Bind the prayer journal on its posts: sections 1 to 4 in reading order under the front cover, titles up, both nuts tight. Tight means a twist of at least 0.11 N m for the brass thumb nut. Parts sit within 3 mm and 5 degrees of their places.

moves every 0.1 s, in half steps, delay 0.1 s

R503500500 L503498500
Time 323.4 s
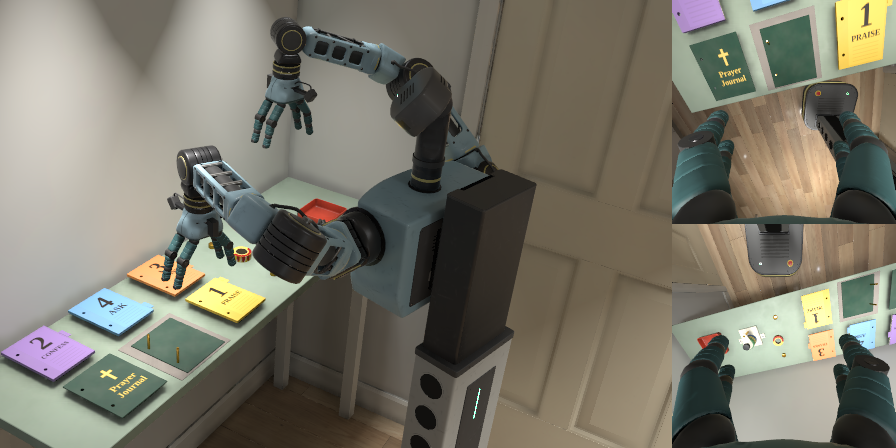C528 R483672669500600500430500428112t519434631i519566631m481566631r481434631e554642685 L448711586500600500569500572112t519566631i519434631m481434631r481566631e493659524

B505498500
B516492500
B529485500
B537481500
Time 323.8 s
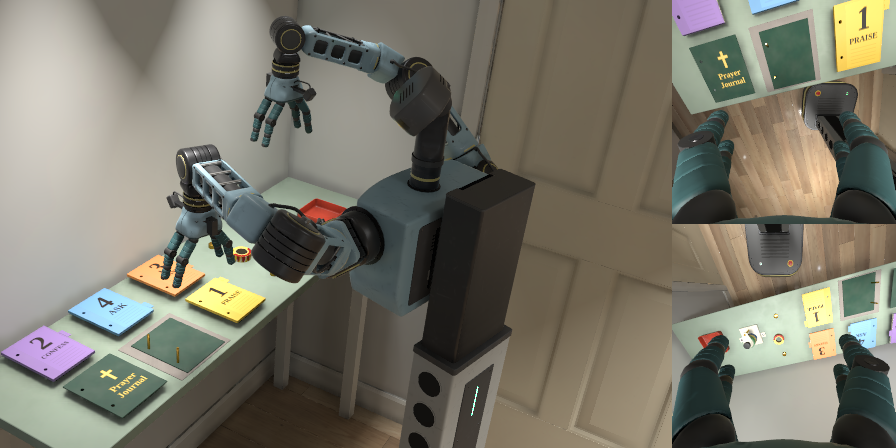C528 R482671672500600501430501428112t519434631i519566631m481566631r481434631e552642687 L447711588500600501569500572112t519566631i519434631m481434631r481566631e492659527

B535482500
B523488500
hold
hold
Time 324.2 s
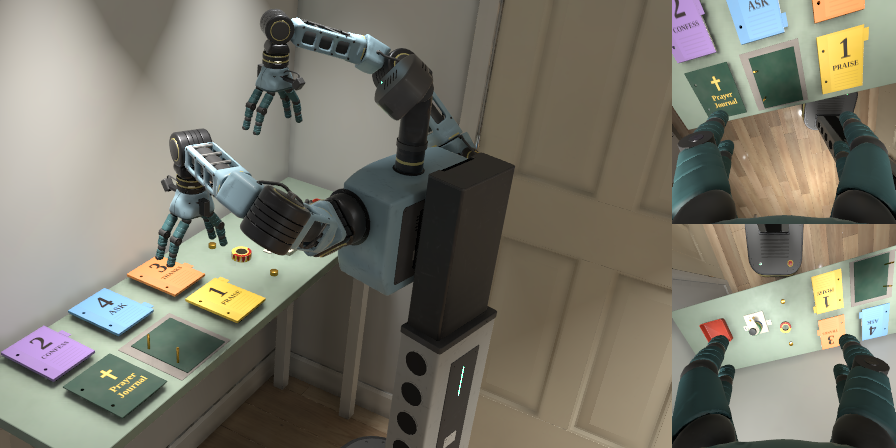C528 R476673689500600499430500428112t519434631i519566631m481566631r481434631e548642702 L441711606501600499569500572112t519566631i519434631m481434631r481566631e487659541

R512492481
hold
hold
hold
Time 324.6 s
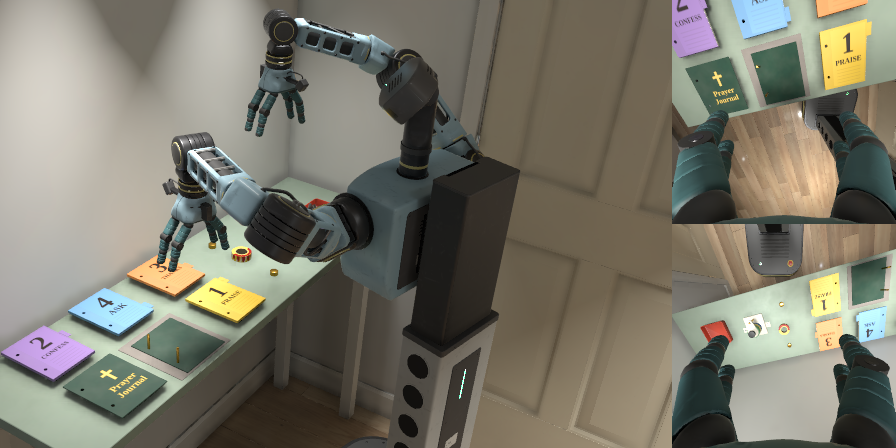C528 R477671685500600501430500428112t519434631i519566631m481566631r481434631e548642701 L443711601500600500569500572112t519566631i519434631m481434631r481566631e488659540

hold
hold
hold
hold
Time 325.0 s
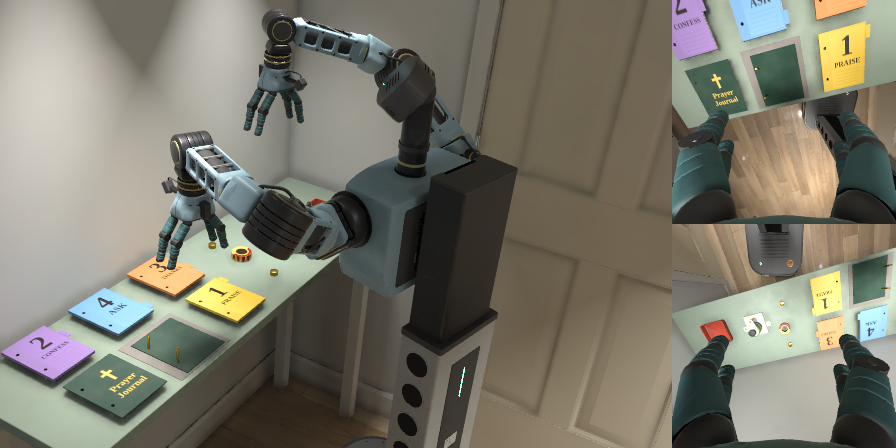C528 R477672686500600500430500428112t519434631i519566631m481566631r481434631e548642701 L442711602500600500569500572112t519566631i519434631m481434631r481566631e487659541

hold
hold
Lt500504498i500496498m500496498r500504498
Lt500513493i500487493m500487493r500513493
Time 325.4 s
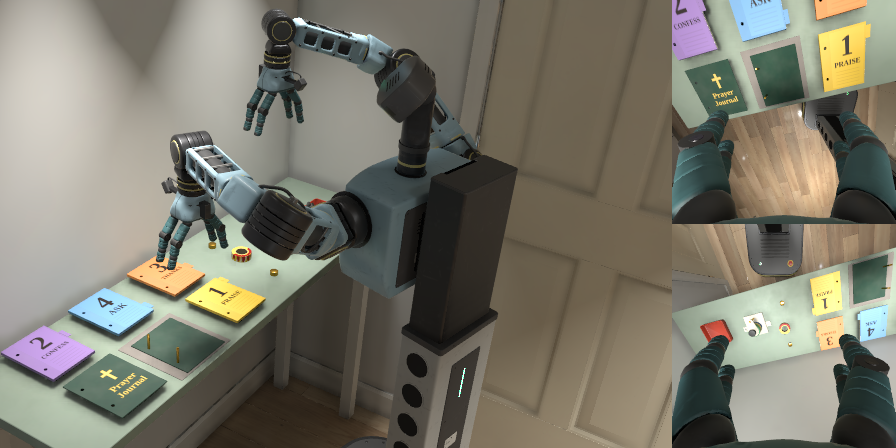C528 R477672686500600500430500428112t519434631i519566631m481566631r481434631e548642701 L442711603500600500569500572112t519566631i519434631m481434631r481566631e487659541

Lt500522487i500478487m500478487r500522487
Lt500523484i500476484m500476484r500524484
hold
hold
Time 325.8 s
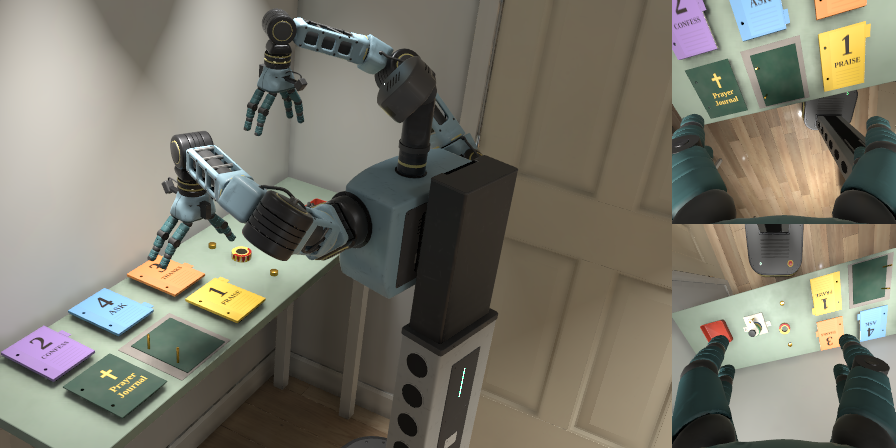C528 R477672686500600500430500428112t519434631i519566631m481566631r481434631e548642701 L442711602500600500569500572112t519590617i519411618m481411618r481588618e487659541

hold
hold
Li500499499m500499499r500501499
L499508499500498500500
L488530495501490501500e487522494
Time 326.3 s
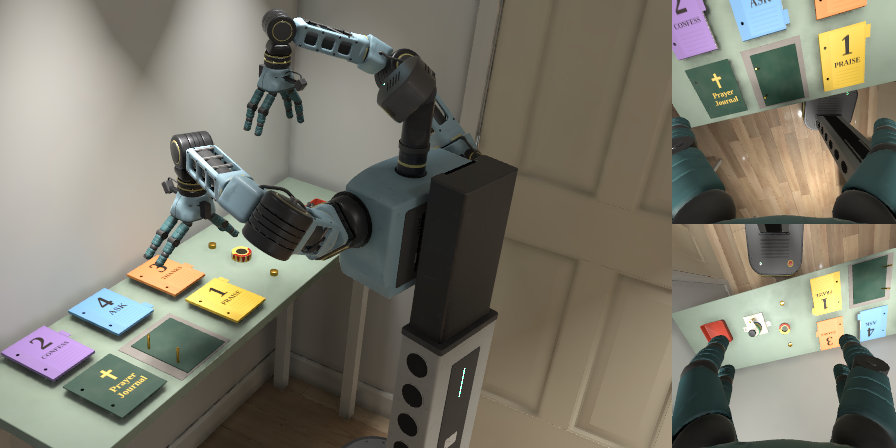C528 R477672686500600500430500428112t519434631i519566631m481566631r481434631e548642701 L442711602500600500569500572112t519591615i519406613m481406613r481594613e487659541

L474566493503480500500e471544488
L464604495503472500500e454570486
L463636502501470499500e441584491
L471650514500472500500e438588498
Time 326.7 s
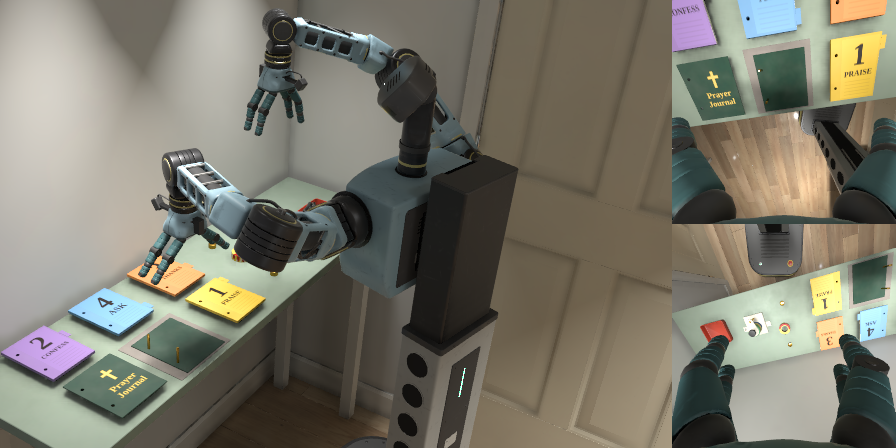C528 R477672686500600500430500428112t519434631i519566631m481566631r481434631e548642701 L438723601501600501561498579112t519592615i519406613m481406613r481594613e484665539

L483642525499478501500e441584503
L496616529497486503500e450564511
L503578524e465546509
L505540512497496503500e483524504
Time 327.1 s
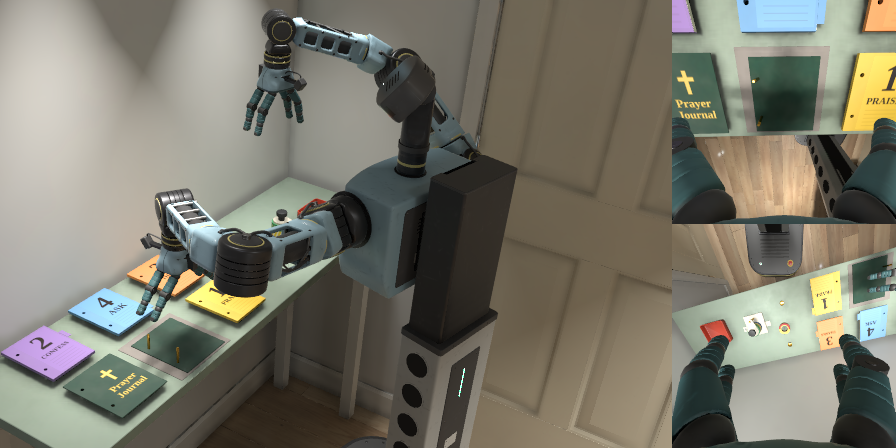C528 R477672686500600500430500428112t519434631i519566631m481566631r481434631e548642702 L434745605502600501551499586112t519592615i519406613m481406613r481594613e474678539

L503514505e493510502
hold
hold
hold
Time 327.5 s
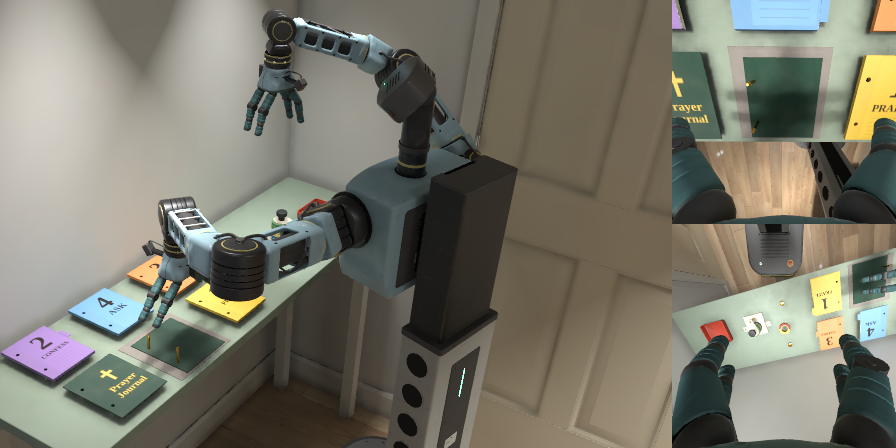C528 R477672686500600500430500428112t519434631i519566631m481566631r481434631e548642701 L434748606501600500550500587112t519592615i519406613m481406613r481594613e472681540

hold
hold
hold
L506498500
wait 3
R506498502 L503500500t500501499i500501501m500501501r500499501
R516498512 L503512500t500487509i500513509m500513509r500487509
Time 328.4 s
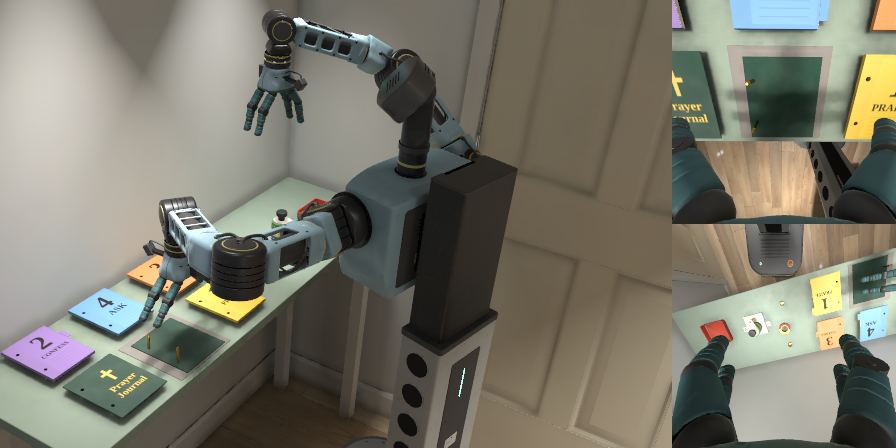C528 R477672686500600500430500428112t519434631i519566631m481566631r481434631e548642701 L435748606500600500550500587112t519592615i519406613m481406613r481594613e472681540

R528498525 L503526500501502501500
R551500548 L503538500t500488507i500512507m500512507r500488507
R569500570e569482564 L504540501t500492504i500511506m500511506r500489506
R586498584e585482573 L504532501t500494503i500501500m500501500r500499500
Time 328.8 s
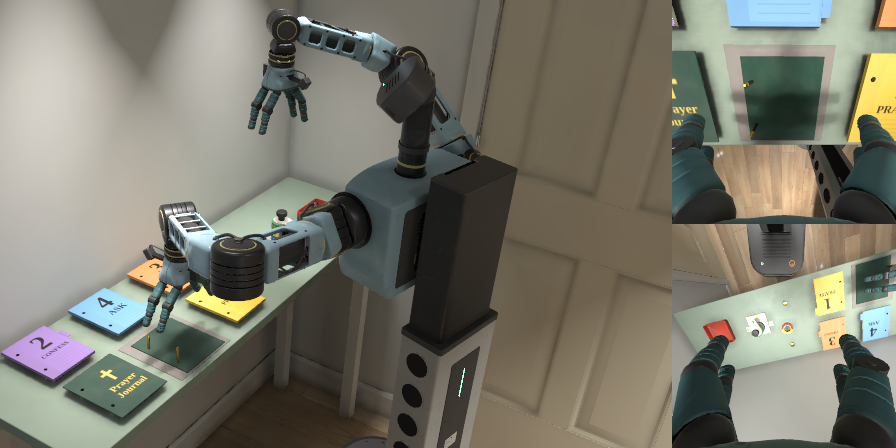C528 R480672689500600500430500428112t519434631i519566631m481566631r481434631e551641705 L435752606500600500550500586112t519579624i519417621m481417621r481583621e471681540

R593498594e592488571 L504522501t500485507i500513507m500513507r500486507
R598498595e593498570 Lt500499501i500504502m500504502r500496502
R598498598e593506564 Lt500491503i500519508m500519508r500481508
R598498598e591514560 Lt500506497i500499500m500499500r500501500
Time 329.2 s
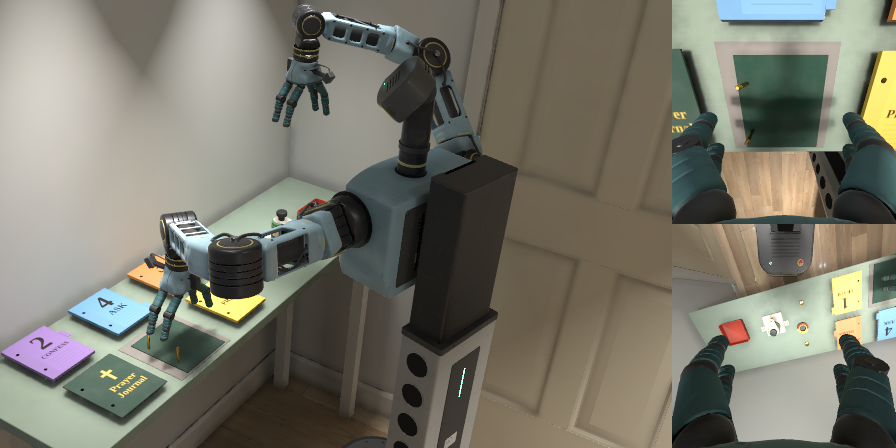C528 R494672704499600500430499428112t519434631i519566631m481566631r481434631e567639718 L435757606500600500550500586112t519568629i519427626m481427626r481573626e471681541

R598498598e589518553 Lt500505498i500497499m500497499
R598500598e588524549
R599500599e585526543
R596500599e582530538
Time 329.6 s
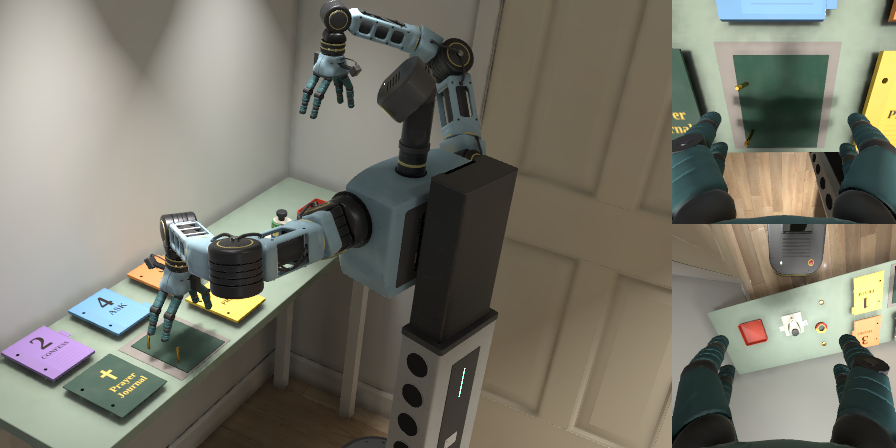C528 R509672720499600500430499428112t519434631i519566631m481566631r481434631e582641727 L435757606500600501550499586112t519573627i519427627m481427627r481572627e471681541

R596498599e577534531
R593498597e570534527
R589498590e561534522
R574498574e548528516
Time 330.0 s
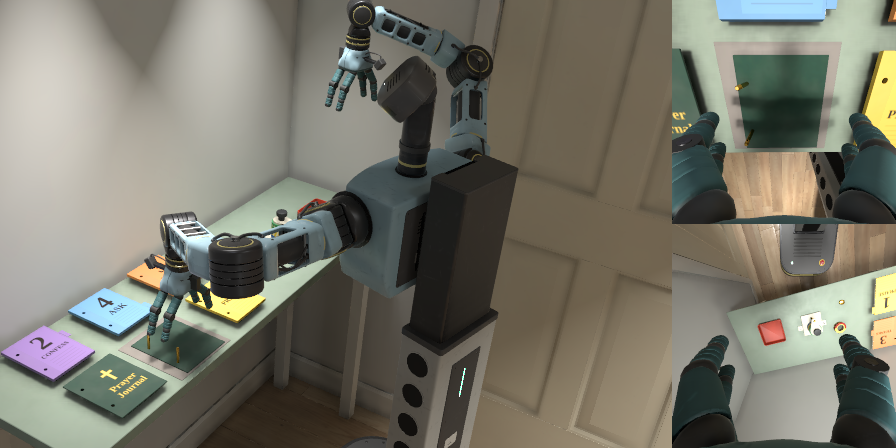C528 R525672736499600500431499428112t519434631i519566631m481566631r481434631e596647733 L435757606500600501550500586112t519574627i519427626m481427626r481574626e471681541

R556498555e533520511
R534498531 L500500500
hold
hold
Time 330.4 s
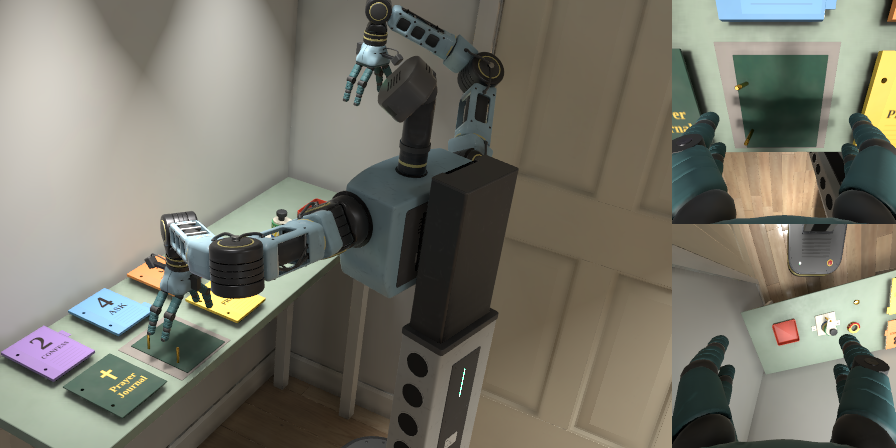C528 R535672746499600500430499428112t519434631i519566631m481566631r481434631e603651735 L435757606500600500550500586112t519574627i519427626m481427626r481574626e471681541

hold
hold
hold
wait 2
R504498498
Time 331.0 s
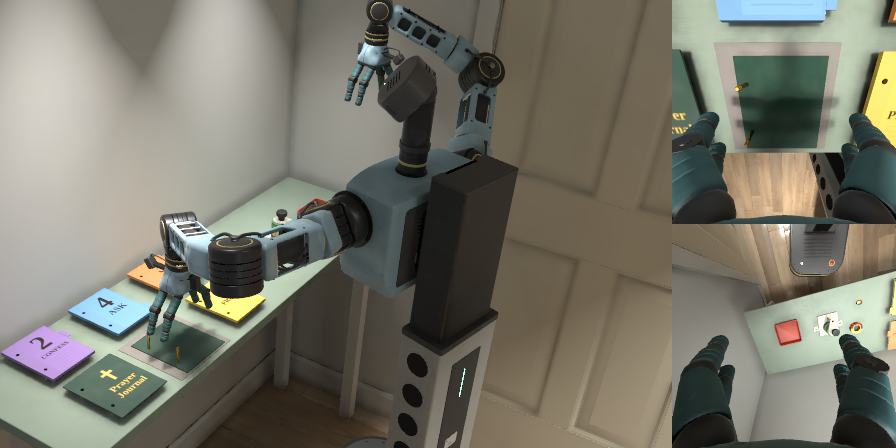C528 R535672746500600500430500428112t519434631i519566631m481566631r481434631e603651735 L435757606500600500550500586112t519574627i519427626m481427626r481574626e470681541

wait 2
R503500500 L486500506
L467500516
L435502534
L409502545
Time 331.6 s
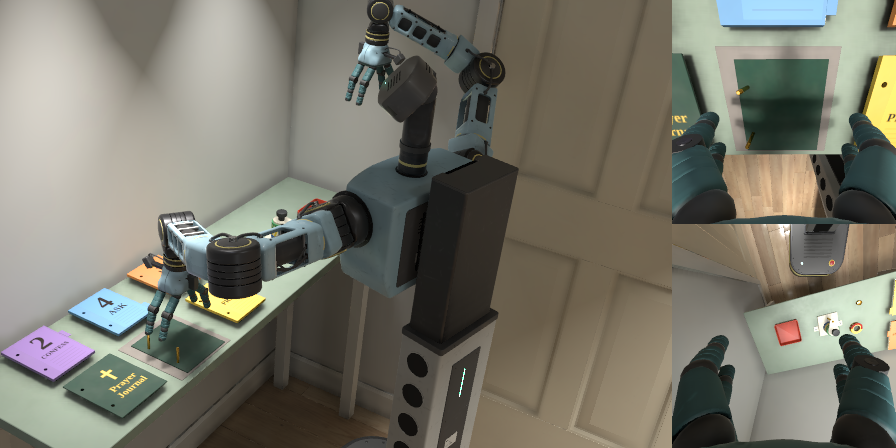C528 R536671746500600500430500428112t519434631i519566631m481566631r481434631e603651735 L433757607500600500550500586112t519574627i519427626m481427626r481574626e469682542

L389504556
L379504561
L376504564
L378504562
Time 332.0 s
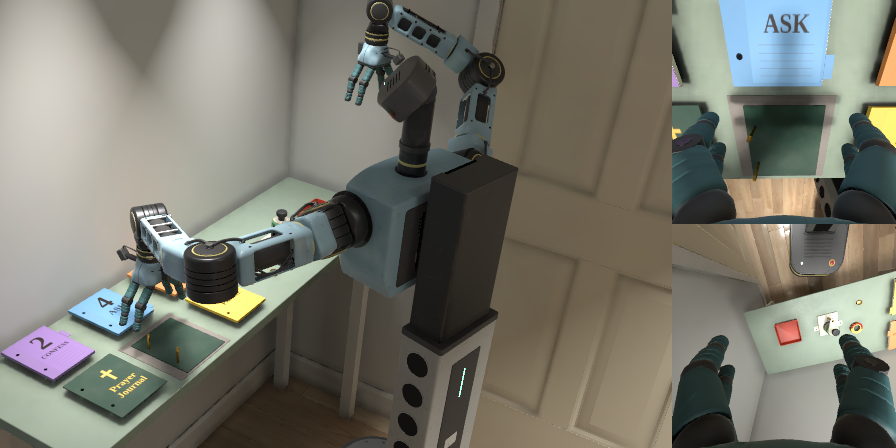C528 R535672746500600500430500428112t519434631i519566631m481566631r481434631e603651735 L416758615501600500551499586112t519574627i519426626m481426626r481574626e457692551

L393502554
L412502545
L440500532
L460498521
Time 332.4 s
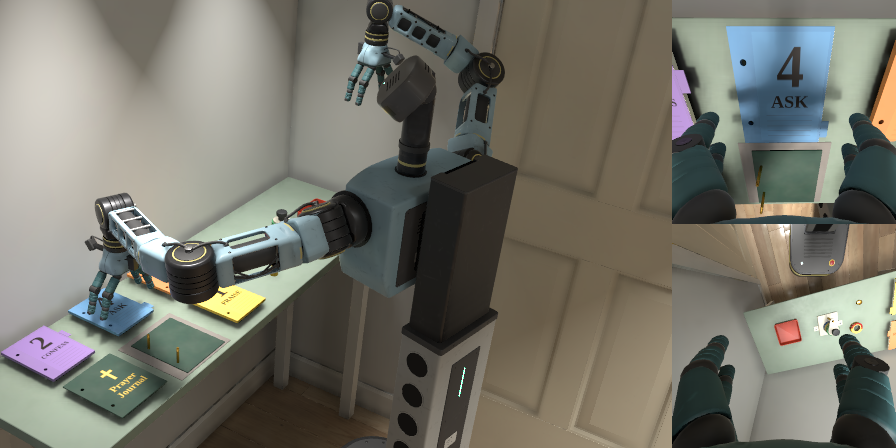C528 R535672746500600500430500428112t519434631i519566631m481566631r481434631e603651735 L398759624502600500550499586112t519574627i519426626m481426626r481574626e448701566

hold
L492498503
hold
hold
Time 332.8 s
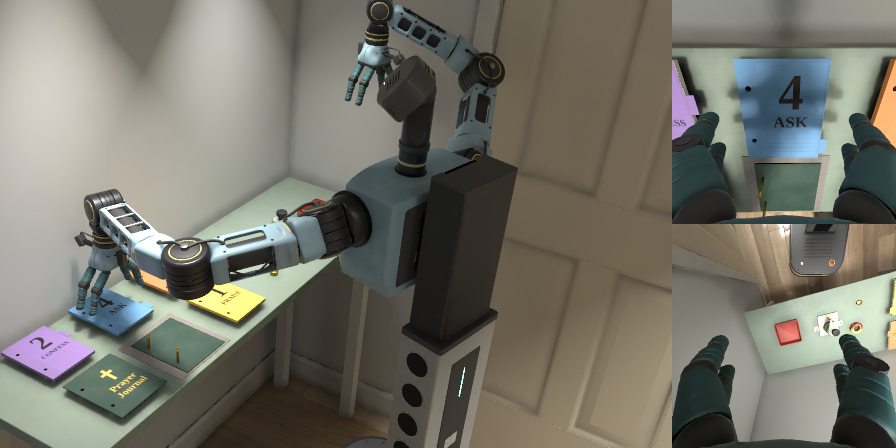C528 R536671746500600500430500428112t519434631i519566631m481566631r481434631e603651735 L392759627501600500550499586112t519574627i519426626m481426626r481574626e446703571

hold
L501512499
L500526500499498501500
L499544499
L499552499
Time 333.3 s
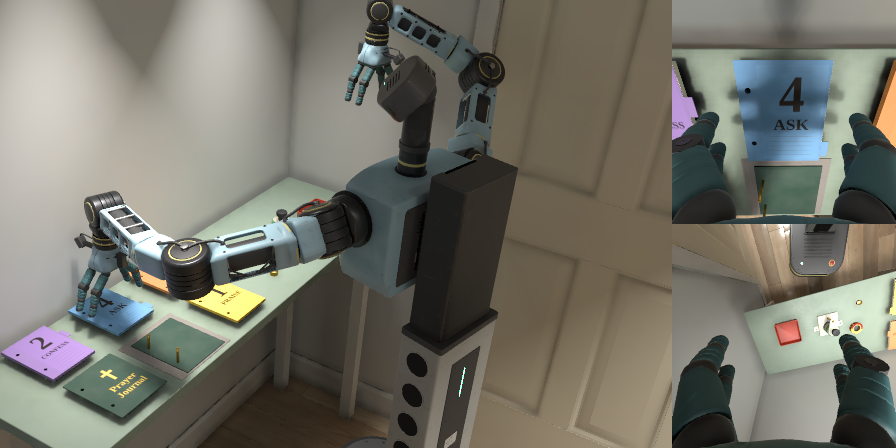C528 R536671746500600500430500428112t519434631i519566631m481566631r481434631e603651735 L392761627500600500550500586112t519574627i519426626m481426626r481574626e446704572

L500548497
L501536499
hold
hold
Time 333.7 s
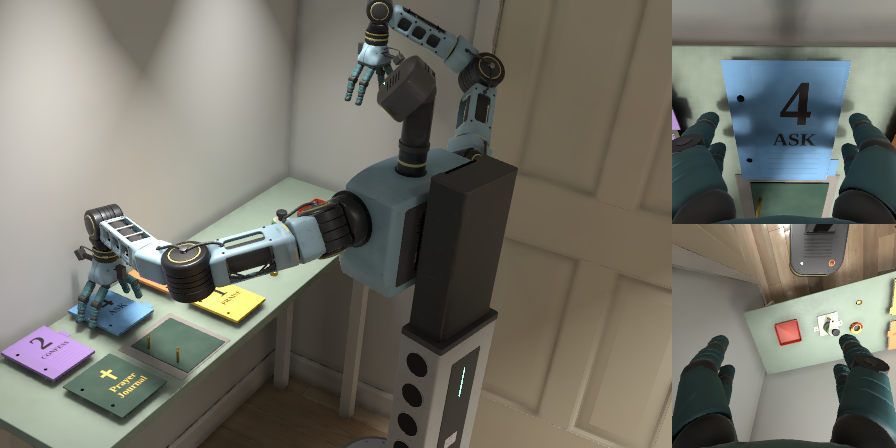C528 R535672746500600500430500428112t519434631i519566631m481566631r481434631e603651735 L392768627500600500550500587112t519574627i519426626m481426626r481574626e446706572

L503500500
hold
hold
Lt500488505i500510505m500510505r500490505
hold
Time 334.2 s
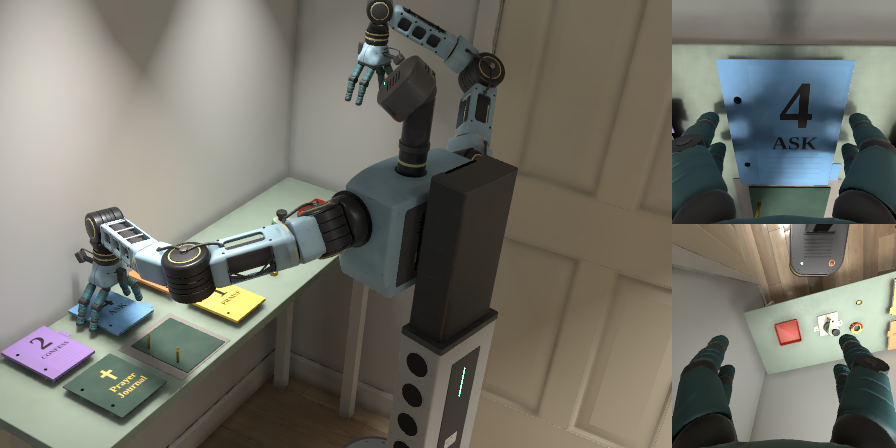C528 R536671746500600500430500428112t519434631i519566631m481566631r481434631e603651735 L392769627500600500550500587112t519574627i519426626m481426626r481574626e446706573

Lt500489503i500510504m500510504r500490504
Lt500498501i500508502m500508502r500492502
Lt500498501i500503501m500503501r500498501
Lt500493502i500509503m500509503r500492503
Lt500487503i500516504m500515504r500484504
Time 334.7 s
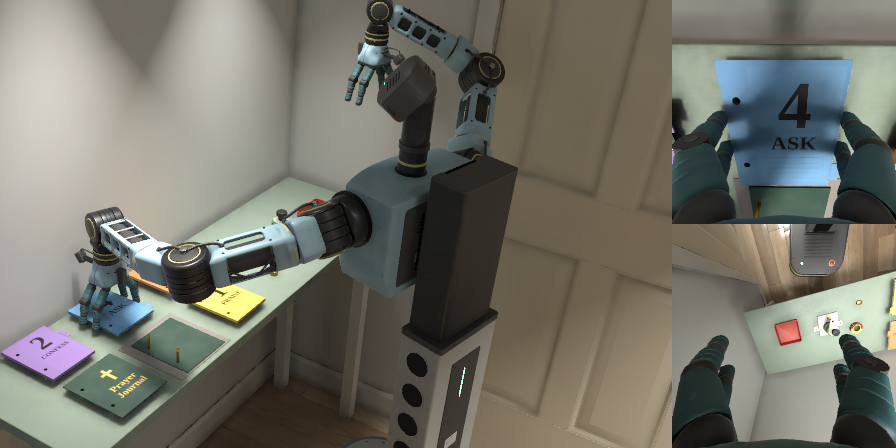C528 R536671746500600500430500428112t519434631i519566631m481566631r481434631e603651735 L392769627500600500550500587112t519564631i519435630m481435630r481565631e446706573

Lt500485503i500521505m500520505r500479505
L501492499m500521505
L503476500i500521505r500481504
L514456494t500488503
L533438484r500482504
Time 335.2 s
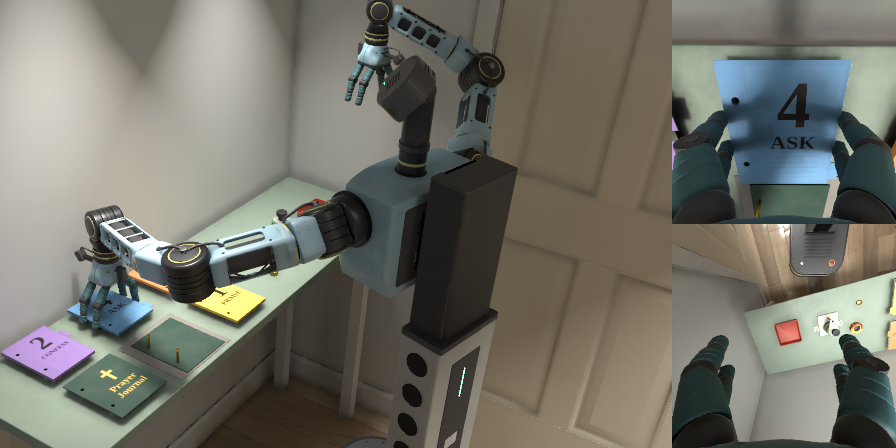C528 R535672746500600500430500428112t519434631i519566631m481566631r481434631e603651735 L392768627500600500550500587111t519562631i519435630m481436631r481563631e446706572

L560440465
L589458451
L611478438
L622492432
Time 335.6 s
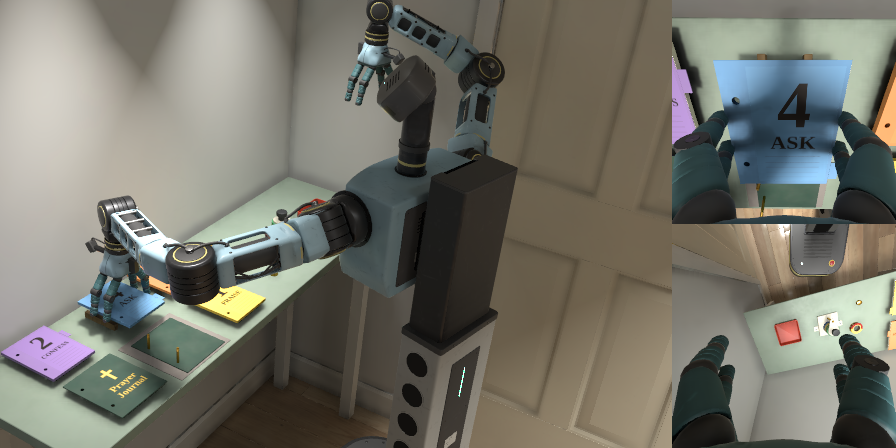C528 R535671746500600500430500428112t519434631i519566631m481566631r481434631e603651735 L401759621499600500550501587111t519562631i519435631m481436631r481563631e449700564

L626498430
L625500432e576430420
L617502438e575442433
L599504449e566452449
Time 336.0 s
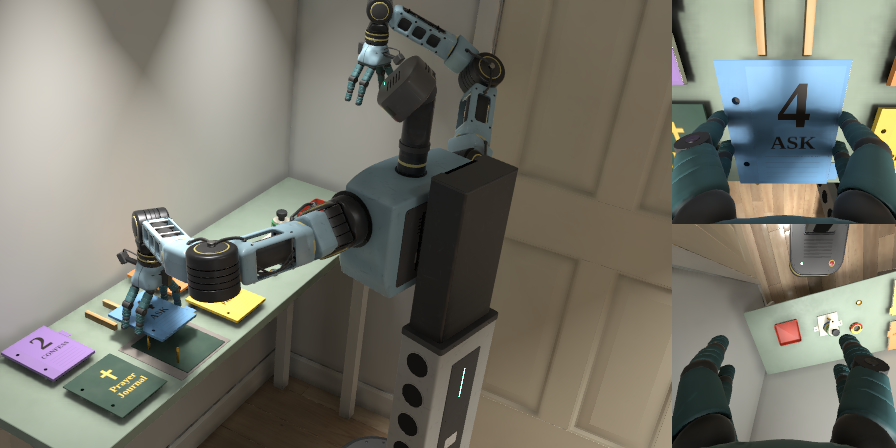C528 R536671746500600500430500428112t519434631i519566631m481566631r481434631e603651735 L421759610498600500550501587111t519562631i519435631m481436631r481563631e460689548

L573508463
L544514478
L521514489
hold
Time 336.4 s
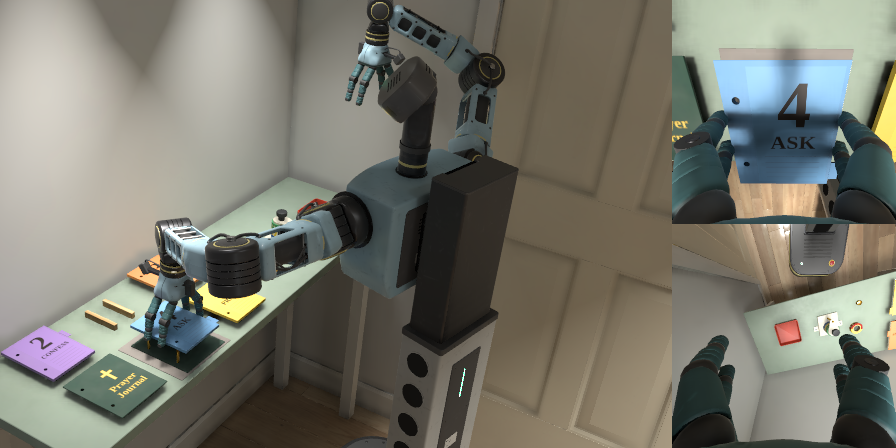C528 R536671746500600500430500428112t519434631i519566631m481566631r481434631e603651735 L432761605499600500550501587111t519562631i519435631m481436631r481563631e469682542

hold
hold
hold
hold
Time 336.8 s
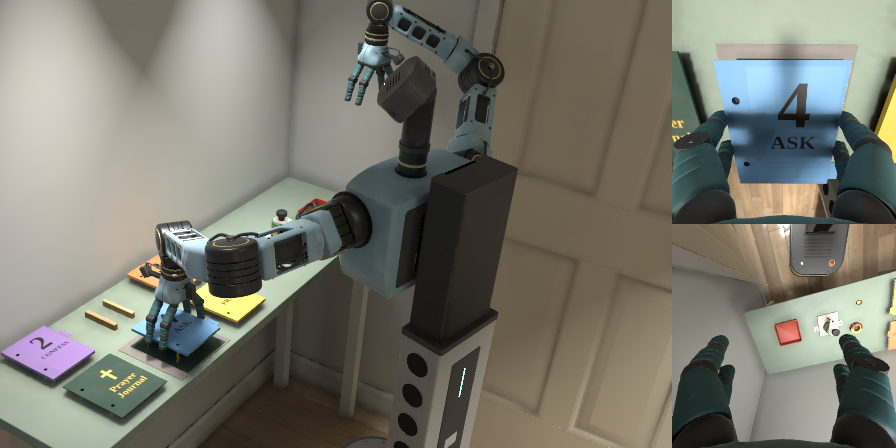C528 R535671746500600500430500428112t519434631i519566631m481566631r481434631e603651735 L433762604500600500550500587111t519562631i519435631m481436631r481563631e469682542

L501500501500502500500
L501502501
L501506501
L501508501
L501510501
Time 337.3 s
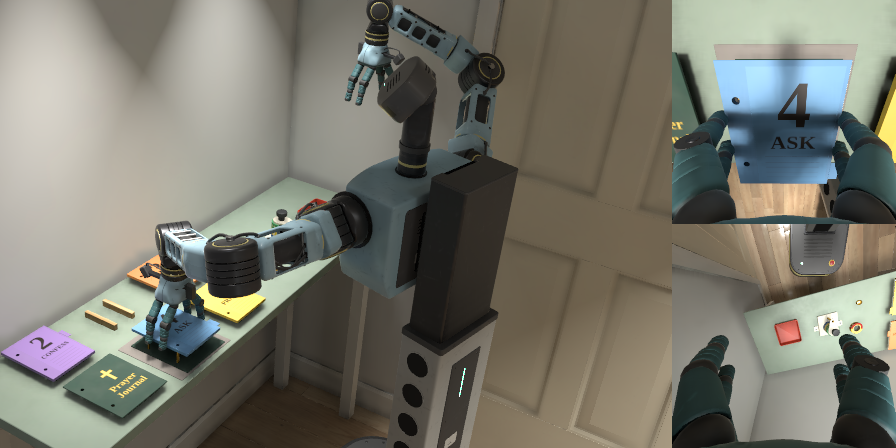C528 R535671746500600500430500428112t519434631i519566631m481566631r481434631e603651735 L433762604500600500551500586111t519562631i519435631m481436631r481563631e469682542

L503510500
L503512500
L501512499
L501512499
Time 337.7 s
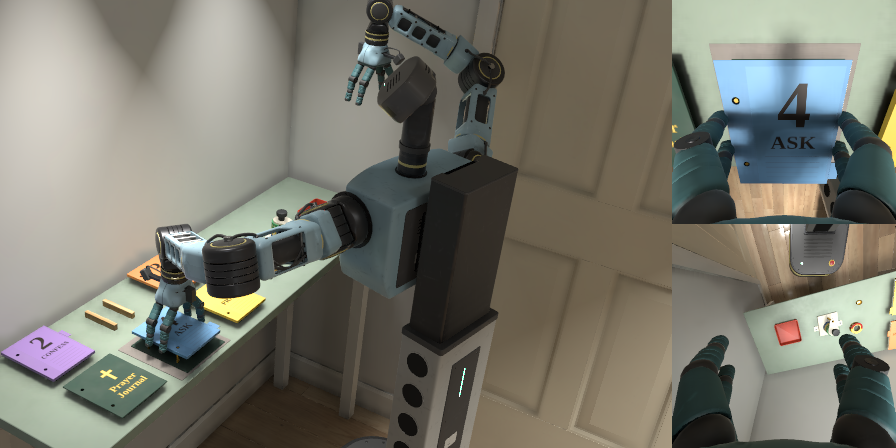C528 R535671746500600500430500428112t519434631i519566631m481566631r481434631e603651735 L433764605500600500551500586111t519562631i519435631m481436631r481563631e468683542

L501512499
L503512500
L503512500
L503512500
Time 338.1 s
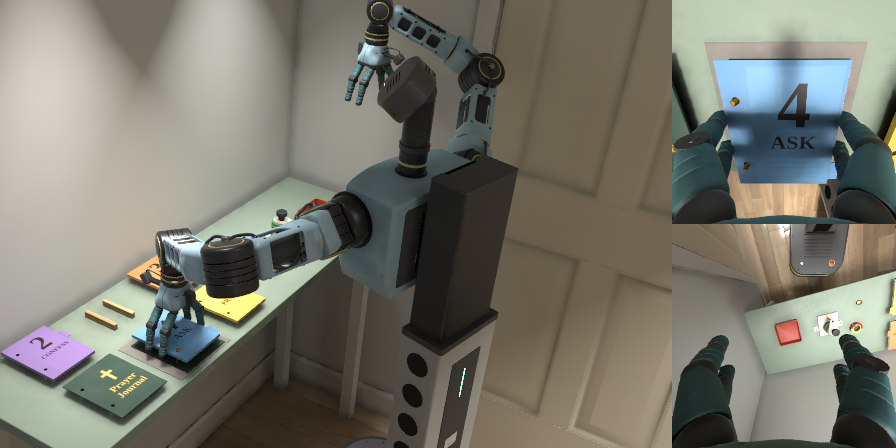C528 R536671746500600500430500428112t519434631i519566631m481566631r481434631e603651735 L432766605500600500551500586111t519562631i519435631m481436631r481563631e468683543

L503512500
L503512500
L503512500
L501512499
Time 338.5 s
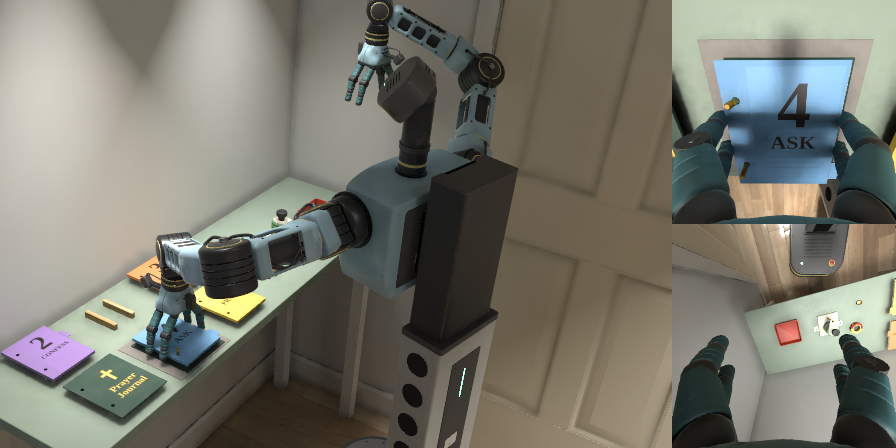C528 R535671746500600500430500428112t519434631i519566631m481566631r481434631e603651735 L433769605500600500551500586111t519562631i519435631m481436631r481563631e467684543

L501510499
Lt500487503i500521505r500483504
hold
hold
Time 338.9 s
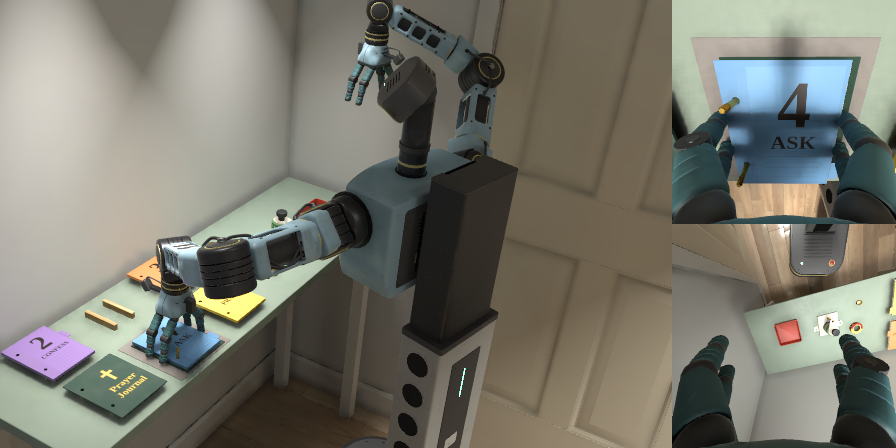C528 R535671746500600500430500428112t519434631i519566631m481566631r481434631e603651735 L433771605500600500551500586111t519562631i519435631m481436631r481563631e466684543

Lt500490503i500516504m500515504r500487503
Lt500497501i500505502m500505502r500496501
Lt500501500i500499500m500499500r500501500
Lt500503500i500497499m500497499r500503499
Lt500505499i500496498m500496498r500505498
Lt500510495i500491495m500491495r500510495
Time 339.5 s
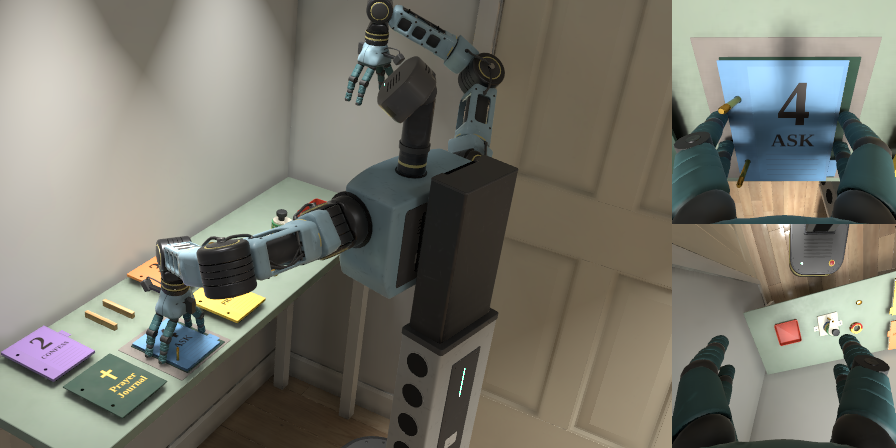C528 R536671746500600500430500428112t519434631i519566631m481566631r481434631e603651735 L433771605500600500551500586112t519565631i519433630m481434630r481565631e466684543

Li500493496m500493496r500508496
Li500496498
Lt500501499
hold
L503496500
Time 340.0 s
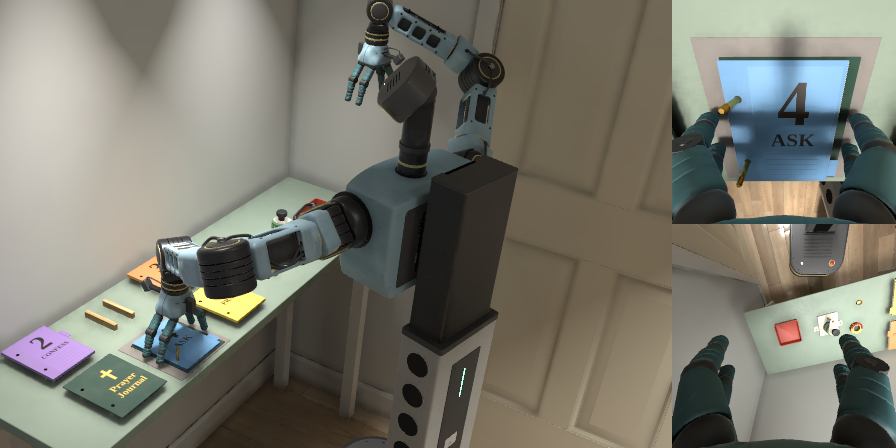C528 R536672746500600500430500428112t519434631i519566631m481566631r481434631e603651735 L433771605500600500551500586112t519574626i519426626m481426626r481574626e466684543

L503482500
L501462501
L497436513501500501500
L491420532
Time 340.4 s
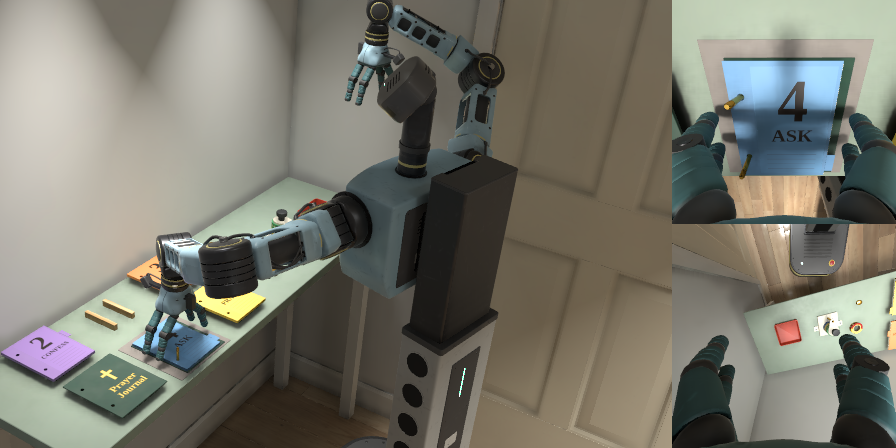C528 R535672746500600500430500428112t519434631i519566631m481566631r481434631e603651735 L432767605500600500550500586112t519574626i519426626m481426626r481574626e467683543

L480436568503500503500
L468464600503500505500
L460488623506500508500
L457498633506500511500
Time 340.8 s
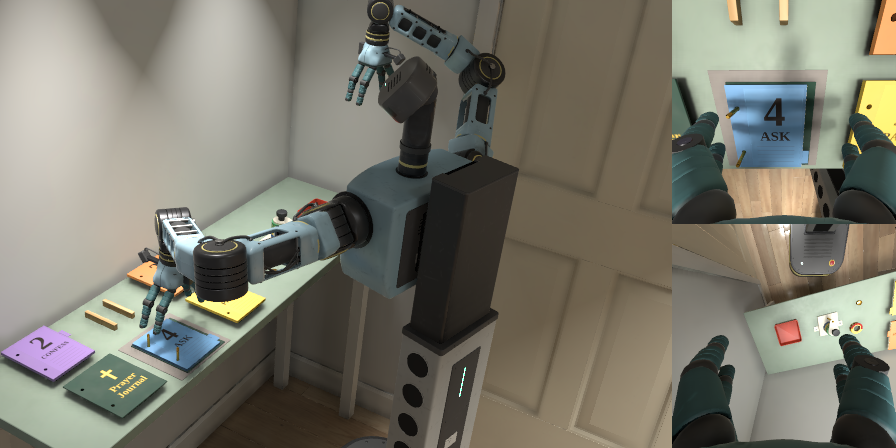C528 R536671746500600500430500428112t519434631i519566631m481566631r481434631e603651735 L429758616498600501551500586112t519574626i519426626m481426626r481574626e463686546

L458500634508500512500
L460500636508500512500e434568604
L460500636508500512500e443558610
L457500636506500514500
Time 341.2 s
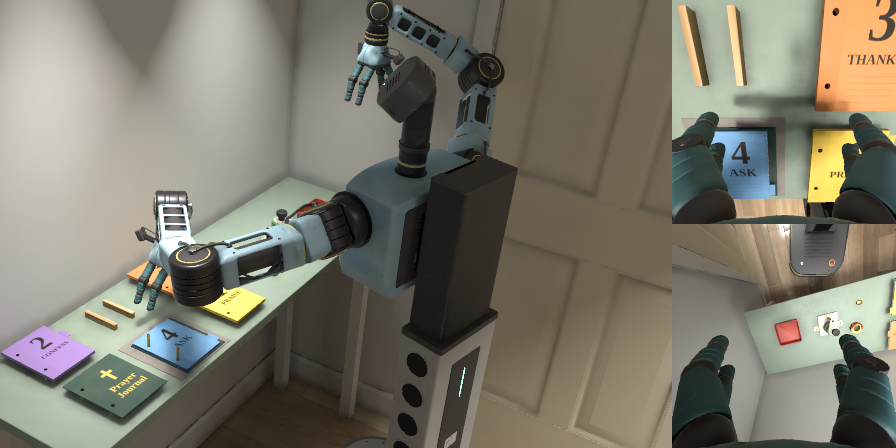C528 R535671746500600500430500428112t519434631i519566631m481566631r481434631e603651735 L421758638492600505550500586112t519574626i519426626m481426626r481574626e451699560

L457500636506500514500
L459500630506498511500
L464500615506500508500
L470500594
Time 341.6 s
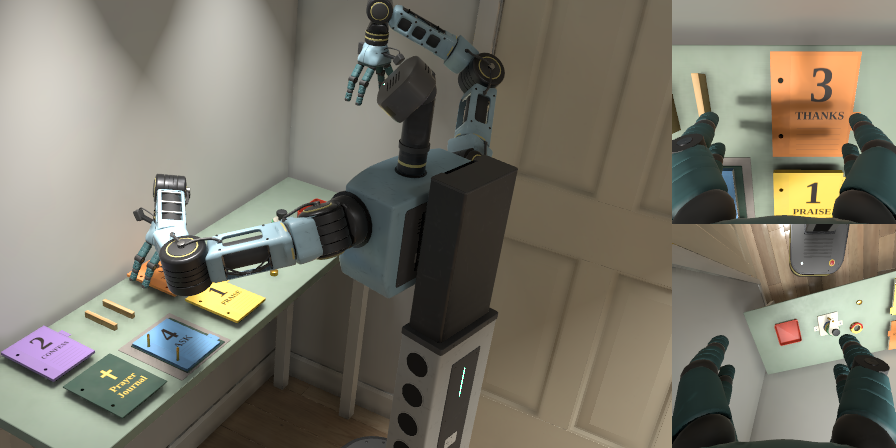C528 R535672747500600500430500428112t519434631i519566631m481566631r481434631e603651735 L414758660487599508550500587112t519574626i519426626m481426626r481574626e443707580

L480500565
L487500542502500504500
hold
L498500509
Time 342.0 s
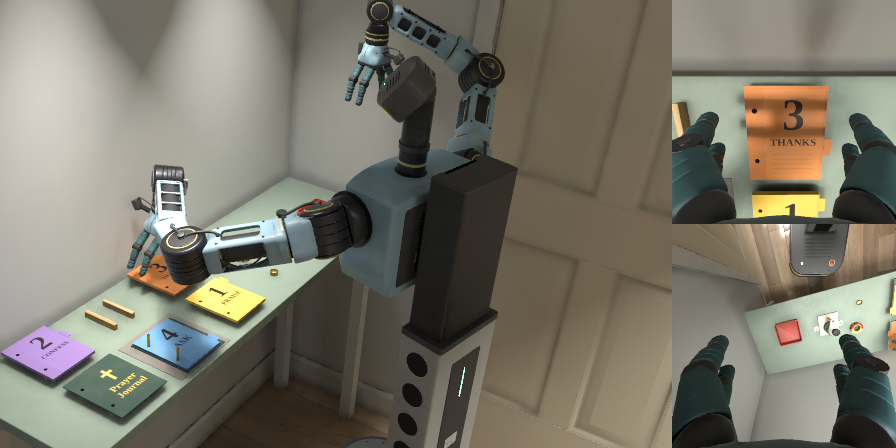C528 R536672747500600500430500428112t519434631i519566631m481566631r481434631e603651735 L410759671485599508550500586112t519574626i519426626m481426626r481574626e442709592

hold
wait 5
L500498497
hold
hold
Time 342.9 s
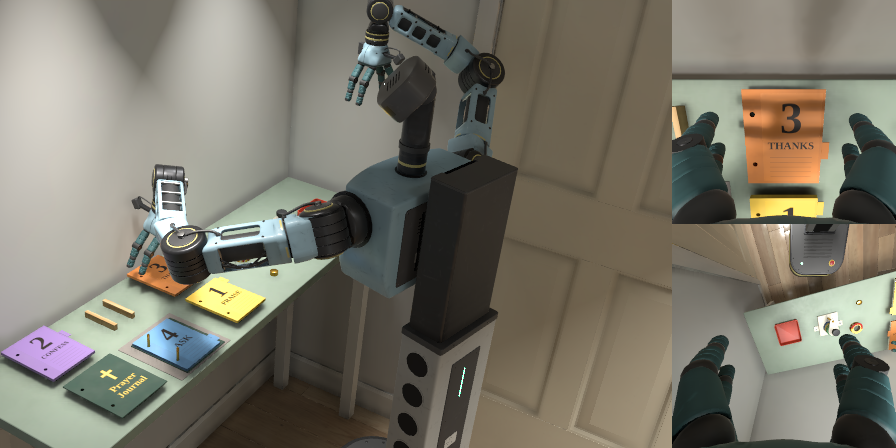C528 R536672747500600500430500428112t519434631i519566631m481566631r481434631e603651735 L410759671485598509550500586112t519574626i519426626m481426626r481574626e442709593

hold
L501514499
L500530497
L500550497
L500558497
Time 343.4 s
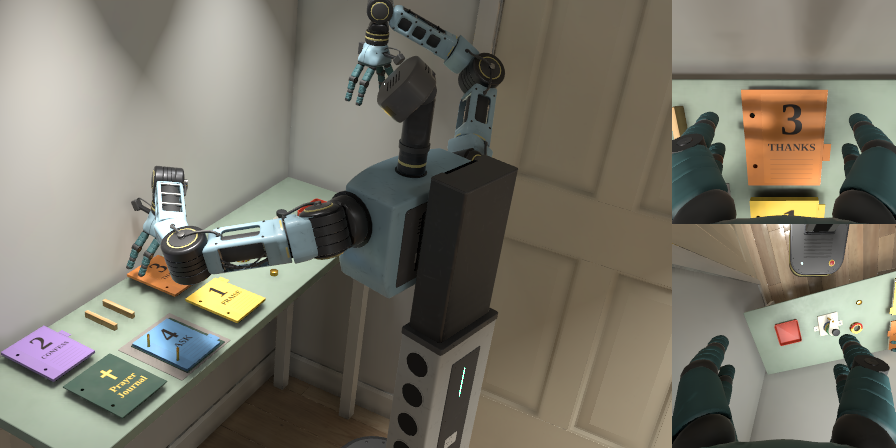C528 R536672747500600500430500428112t519434631i519566631m481566631r481434631e603651735 L410761671485598509550500586112t519574626i519426626m481426626r481574626e442710593

L503552497500498500500
L501538499
hold
L501508499
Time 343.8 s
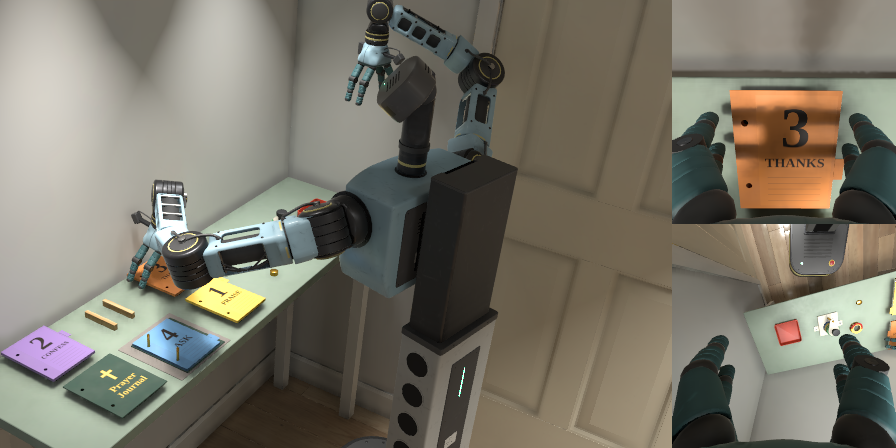C528 R536672747500600500430500428112t519434631i519566631m481566631r481434631e603651735 L410769671485598508550500587112t519574626i519426626m481426626r481574626e443713594

hold
hold
hold
Lt500491505i500512505m500510505r500489505
hold
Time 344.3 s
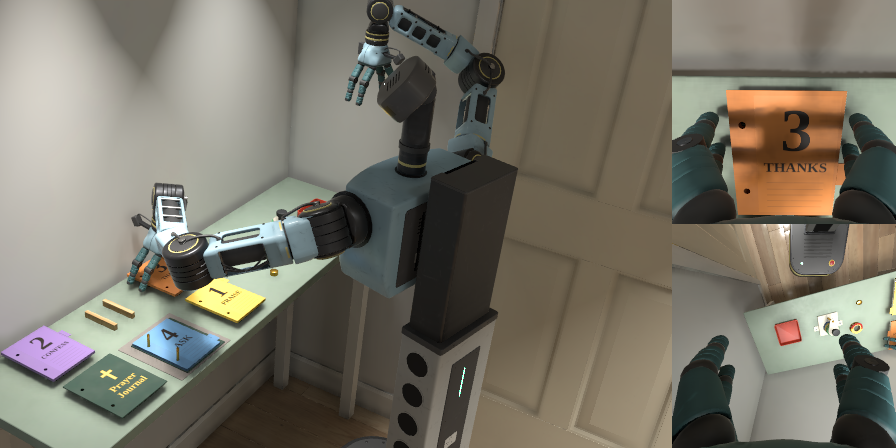C528 R536672747500600500430500428112t519434631i519566631m481566631r481434631e603651735 L410770671484598509550500587112t519574626i519426626m481426626r481574626e443713594

Lt500491504i500511504m500510504r500490504
Lt500492501i500508501m500509502r500504498
Lt500497501i500505502m500506502r500494502
Lt500493503i500512504m500512504r500485505
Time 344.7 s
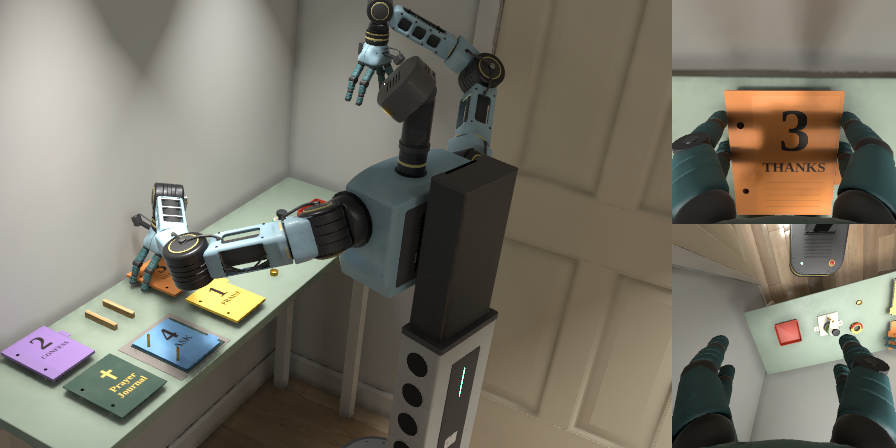C528 R536672747500600500430500428112t519434631i519566631m481566631r481434631e603651735 L410770671484598509550500587112t519565630i519436630m481435630r481568629e443713594

Lt500487504i500518505m500518505r500476506
Lt500486504i500521505m500520505r500477506
L501492499m500521505r500478505
L501478499
L504454490
